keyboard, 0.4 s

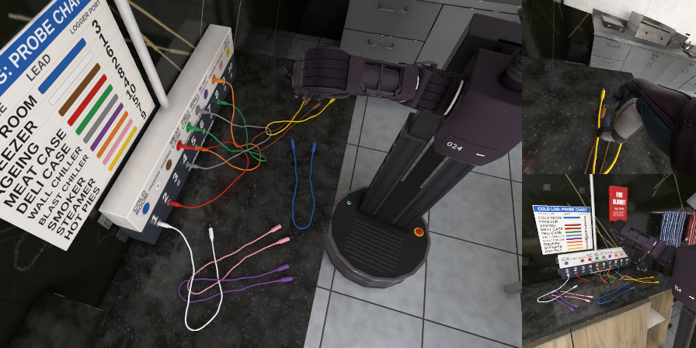R 118 817 792, -26 93 27, 72 1 69, 13, tips 14 22 90, 15 57 92, 5 37 62, -8 34 56, -18 33 50. Base. Camera 903, -3 87 50, 100 3 0

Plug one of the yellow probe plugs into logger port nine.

> d10 f1 w4 i1 e17
